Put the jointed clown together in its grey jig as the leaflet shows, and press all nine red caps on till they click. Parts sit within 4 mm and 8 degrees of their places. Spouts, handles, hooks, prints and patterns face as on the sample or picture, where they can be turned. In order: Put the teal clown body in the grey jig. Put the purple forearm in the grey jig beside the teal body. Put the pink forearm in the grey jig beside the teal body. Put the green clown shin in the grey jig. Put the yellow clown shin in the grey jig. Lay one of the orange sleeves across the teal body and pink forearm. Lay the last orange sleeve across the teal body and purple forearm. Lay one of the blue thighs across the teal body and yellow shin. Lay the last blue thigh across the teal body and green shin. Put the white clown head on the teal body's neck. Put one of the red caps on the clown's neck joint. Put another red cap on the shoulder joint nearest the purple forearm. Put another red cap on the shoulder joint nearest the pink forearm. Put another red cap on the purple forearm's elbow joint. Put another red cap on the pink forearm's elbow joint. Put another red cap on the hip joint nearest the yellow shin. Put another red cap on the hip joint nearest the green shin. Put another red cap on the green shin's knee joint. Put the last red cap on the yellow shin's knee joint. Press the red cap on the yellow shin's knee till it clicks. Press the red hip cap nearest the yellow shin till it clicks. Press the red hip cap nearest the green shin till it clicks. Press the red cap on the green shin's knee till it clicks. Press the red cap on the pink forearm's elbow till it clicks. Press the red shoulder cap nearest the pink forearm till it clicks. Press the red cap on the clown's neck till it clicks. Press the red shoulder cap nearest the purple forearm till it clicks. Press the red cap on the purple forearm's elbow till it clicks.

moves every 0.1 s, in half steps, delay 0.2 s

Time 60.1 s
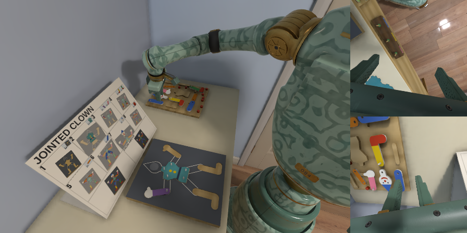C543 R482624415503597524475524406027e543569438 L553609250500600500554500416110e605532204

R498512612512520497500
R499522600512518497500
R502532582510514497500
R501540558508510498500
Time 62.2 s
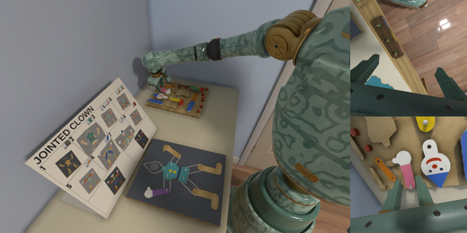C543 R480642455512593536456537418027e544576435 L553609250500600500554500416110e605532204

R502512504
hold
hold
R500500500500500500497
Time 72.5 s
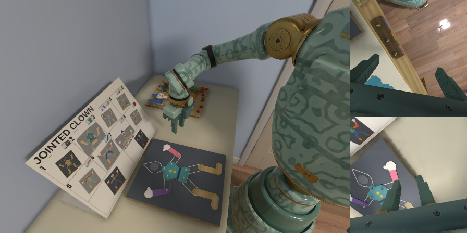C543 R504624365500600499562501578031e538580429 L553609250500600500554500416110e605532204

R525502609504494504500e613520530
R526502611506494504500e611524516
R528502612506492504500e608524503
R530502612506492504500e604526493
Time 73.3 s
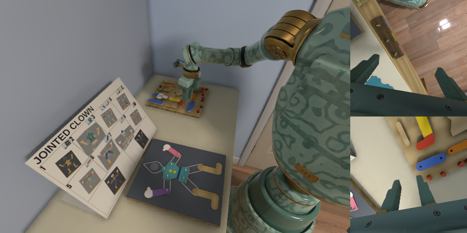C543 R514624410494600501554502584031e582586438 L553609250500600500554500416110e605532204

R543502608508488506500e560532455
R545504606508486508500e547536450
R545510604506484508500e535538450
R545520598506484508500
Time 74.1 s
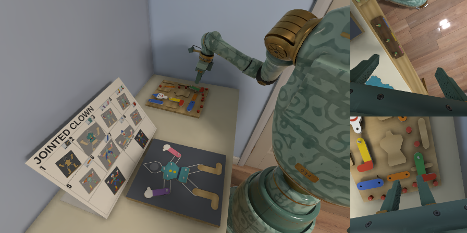C543 R531628453482598505535502594031e601599421 L553609250500600500554500416110e605532204

R506538506502498500500
R504526502
R502514500
hold
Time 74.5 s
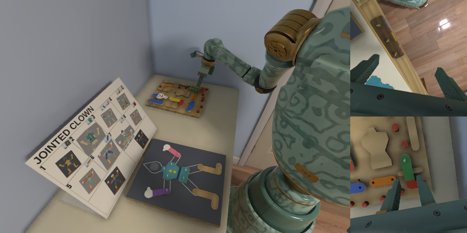C543 R533637458480598505532502595031e599605414 L553609250500600500554500416110e605532204

hold
hold
R500504500502502500500
R498510500
R496518500
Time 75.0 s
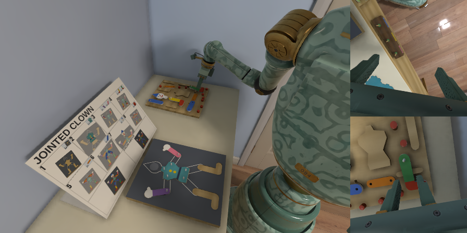C543 R534638458480598506532501595031e599605413 L553609250500600500554500416110e605532204

R496522502502502502500
R496520502
R496516502
R498512502e490506494
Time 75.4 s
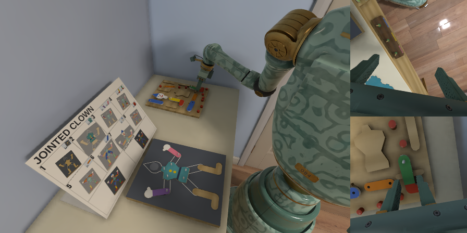C543 R533642458480598507533500594031e598607411 L553609250500600500554499416110e605532204

R500508502
R500504500
hold
hold
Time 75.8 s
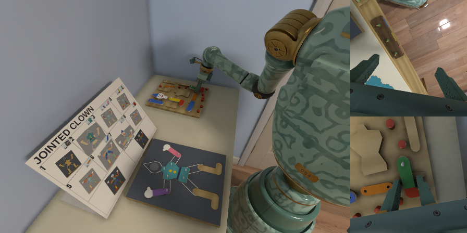C543 R532645459479598507533500594031e597608409 L553609250500600500554500416110e605532204

R500500500500500500497
hold
R500500500500500500497
hold
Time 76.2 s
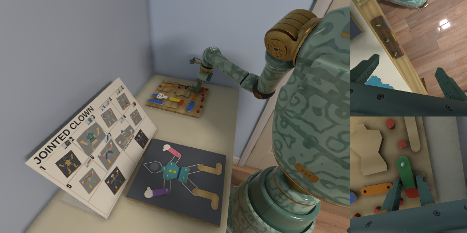C543 R532645458479598508533500594028e597608409 L553609250500600500554500416110e605532204

R502498500500500500497
hold
R500500500500500500497
R500500500
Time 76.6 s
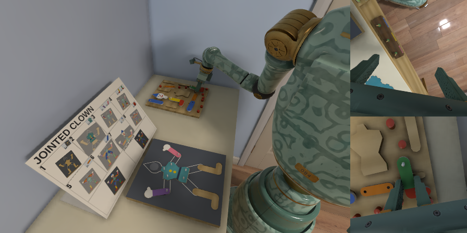C543 R532645458479598507533500594022e597608409 L553609250500600500554500416110e605532204

hold
R502498500500500500496
R500500500500500500508
R500500500
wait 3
R500492500
R500484500
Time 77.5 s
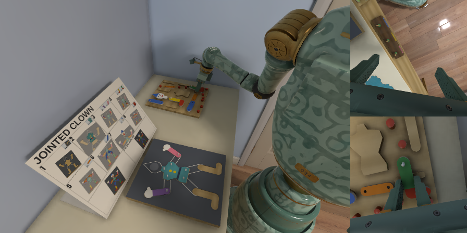C543 R532645458479598508533500594022e597608409 L553609250500600500554500416110e605532204

R500472500
R500464498
R501462488e505492514
R499464472498498498500e508492508
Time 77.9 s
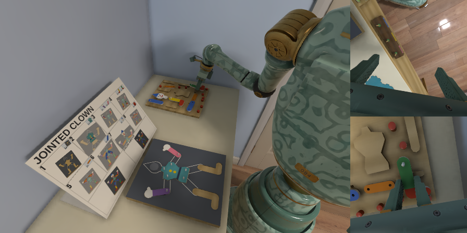C543 R532641458479598508533500594022e598607411 L553609250500600500554499416110e605532204

R495470450498498496500e512494503
R492478429e514496499
R488490415496500496500e512502493
R481498405496498496500e504504492
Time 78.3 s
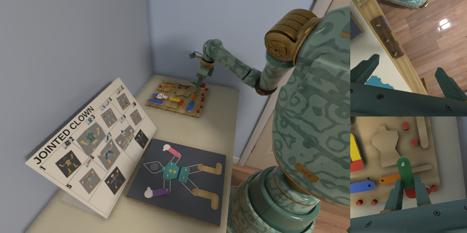C543 R531634451481598508533499594022e599605413 L553609250500600500554499416110e605532204

R477502403496498496500e496504494
R473502403496498496500e488504499
R471500400496498496500e480502507
R469500400496498496500e475492527
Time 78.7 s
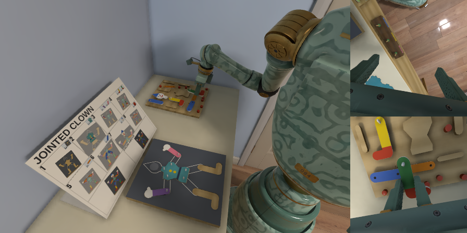C543 R527633431483598506532500595022e601606411 L553609250500600500554499416110e605532204

R467500402496498496500e464482544
R469500402496498494500
R471500402e437476549
R471500400498498496500
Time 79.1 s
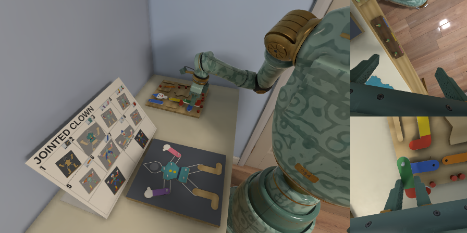C543 R520633410487599504531500595022e596605416 L553609250500600500554499416110e605532204

R477500403496498496500
R479500403496498496500e405478527
R485498401496498496500
R495500404496498494500
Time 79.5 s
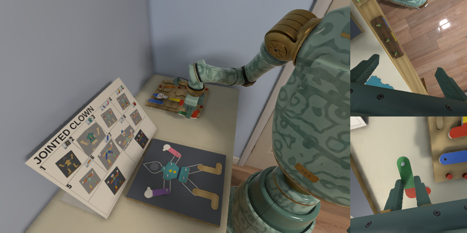C543 R515633389490599503530500595022e580601424 L553609250500600500554499416110e605532204

R505498402e415496480
R511498400496500496500
R521498401496498496500e417492470
R533500404496498494500
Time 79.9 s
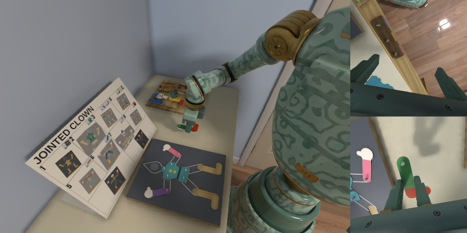C543 R515633368493600502528500596022e560598425 L553609250500600500554499416110e605532204

R545500402e428500450
R553500403496500496500e437506439
R557504409496498494500e447508435
R556510419e461514436
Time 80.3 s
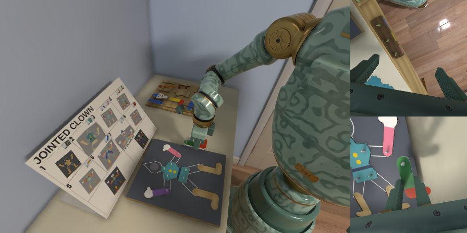C543 R522633347496600501528500596022e543597416 L553609250500600500554499416110e605532204

R545518440
R530524461498500498500
R517528481
R506528492
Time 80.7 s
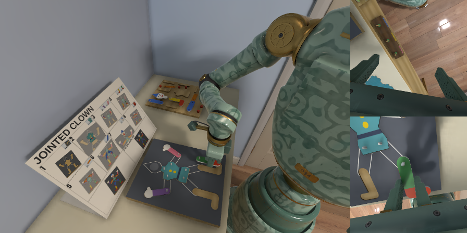C543 R533636333499600500527500596022e536600403 L553609250500600500554499416110e605532204

R500524498
R500516500
hold
hold
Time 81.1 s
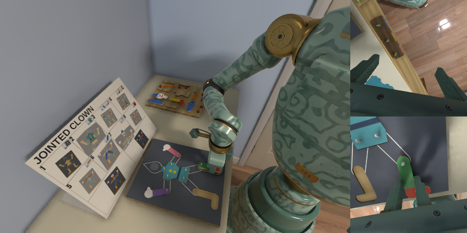C543 R534642331499600499527501596022e540604401 L553609250500600500554500416110e605532204

hold
R502502500
R502504498
R502506500
R500508500
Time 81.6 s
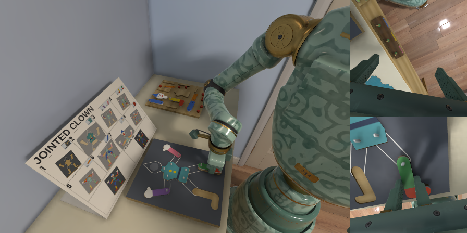C543 R534643331499600499527501596022e541604402 L553609250500600500554500416110e605532204

R500508500
R500506500e510506499
R500504500
hold
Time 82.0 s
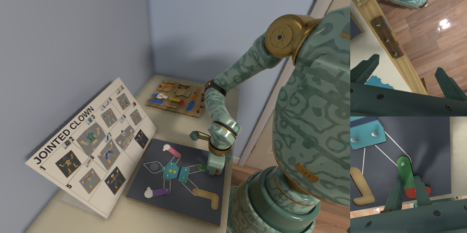C543 R534644331499600499527501596022e542605401 L553609250500600500554500416110e605532204

hold
hold
R500500500500500500510
R500500500500500500507
hold
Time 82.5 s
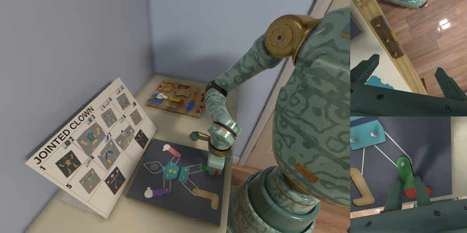C543 R534645331499600499527501596022e543606401 L553609250500600500554500416110e605532204

hold
R500496500
R500490500
R500480500
R498468500
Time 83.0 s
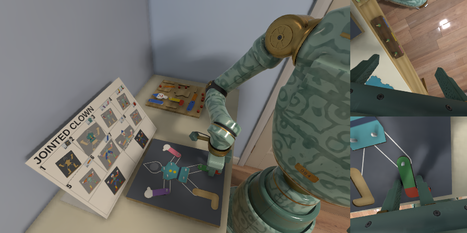C543 R534645331499600499527501596029e543606401 L553609250500600500554500416110e605532204

R488462505
R473462517
R458466534e478470531
R445474557500502500500e495468552
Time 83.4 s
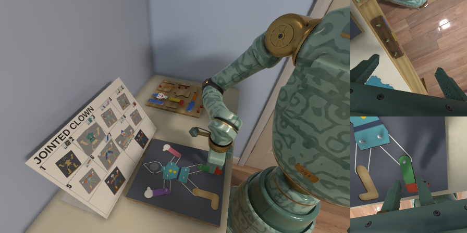C543 R533639331499600499526501596029e538602401 L553609250500600500554500416110e605532204

R442484577e513464569
R443492593e526462579
R449498602500502500500e536460582
R457500606e544458578
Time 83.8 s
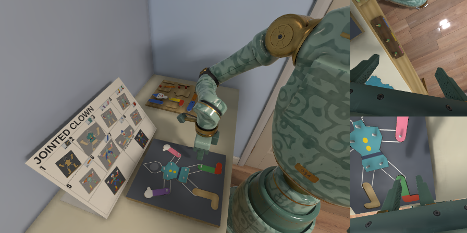C543 R522633342499600499528501596029e536595412 L553609250500600500554500416110e605532204

R465500606502502500500e551460571
R470498609e557466561
R474500609e566478549
R478500609502502500500e570490536
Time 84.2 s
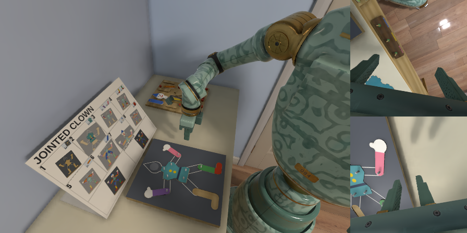C543 R512633364500600499529501596029e546587429 L553609250500600500554500416110e605532204

R482500613e571498526
R488500614e569502518
R490502616502502500500e562506509
R490502616502504498500e552506505
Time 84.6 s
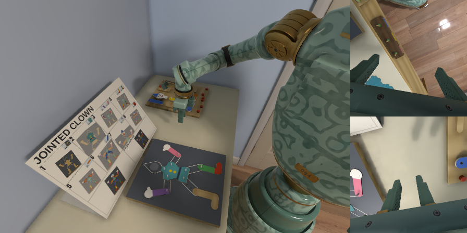C543 R507633388500600499530501595029e560584437 L553609250500600500554500416110e605532204

R492504614e540508500
R492506614
R495512602502502500500
R496516584
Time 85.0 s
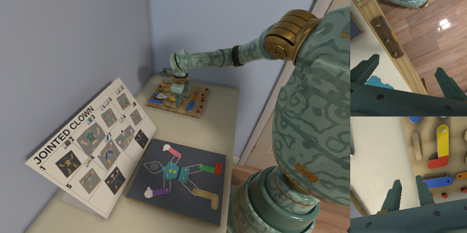C543 R505633412500600499531500595029e571585438 L553609250500600500554500416110e605532204

R497520558
R500522532
R501520512
R502514502500502500500
